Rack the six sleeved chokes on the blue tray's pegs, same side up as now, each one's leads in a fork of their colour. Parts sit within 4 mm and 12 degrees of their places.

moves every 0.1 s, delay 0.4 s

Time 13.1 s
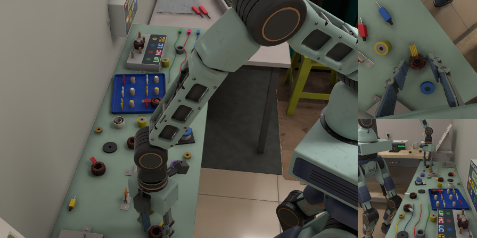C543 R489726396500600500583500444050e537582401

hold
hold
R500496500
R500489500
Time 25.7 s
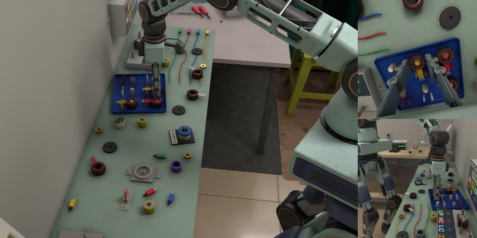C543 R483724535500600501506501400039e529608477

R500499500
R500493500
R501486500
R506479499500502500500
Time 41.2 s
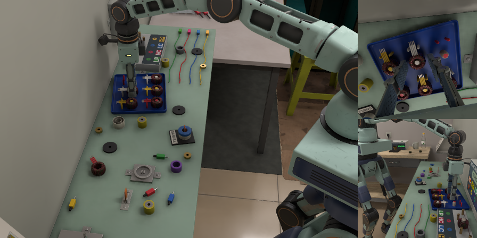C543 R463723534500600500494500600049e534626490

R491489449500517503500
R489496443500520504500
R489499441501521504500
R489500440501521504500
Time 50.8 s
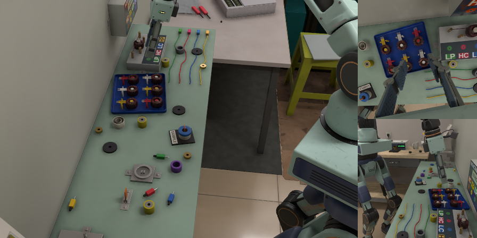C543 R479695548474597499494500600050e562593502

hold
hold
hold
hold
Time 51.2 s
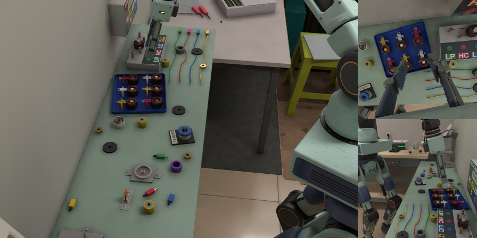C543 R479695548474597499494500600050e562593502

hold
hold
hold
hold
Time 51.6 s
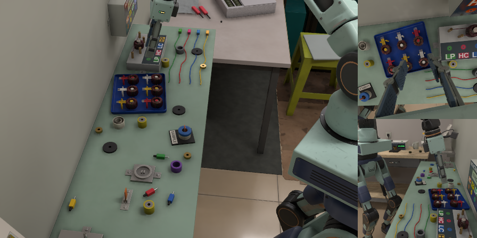C543 R479695548474597499494500600050e562593502

done
